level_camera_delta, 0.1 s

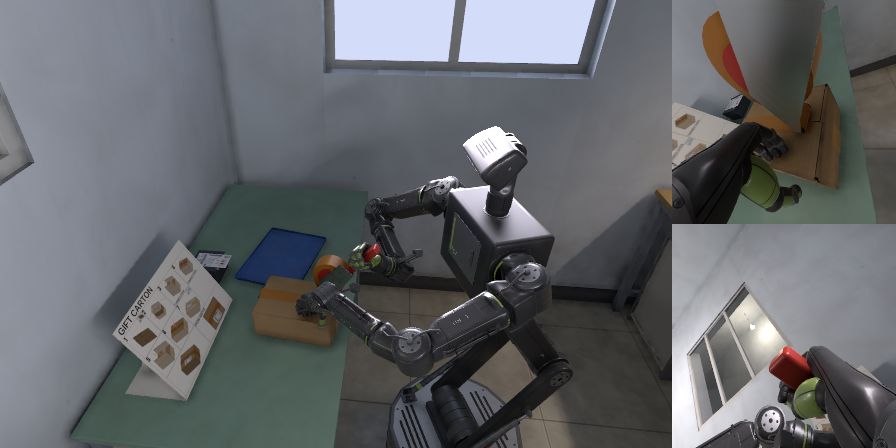R 46 837 1016, -50 -23 -83, -59 -62 52, 0, tips 10 56 111, 19 32 102, 5 38 77, -8 27 75, -19 31 78. L -77 1059 1019, -2 100 2, 45 3 -89, 48, tips 15 -14 124, 21 -77 125, 4 -78 125, -12 -80 122, -27 -82 110. Base. Camera 1177, -1 57 82, 100 1 0

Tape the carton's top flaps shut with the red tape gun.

R530512494498500501500t508527480i500498498m500497499r500499498l502498496 L501510498497500499503t500500500i500497501m499498501r500500500l500500500 B500500500
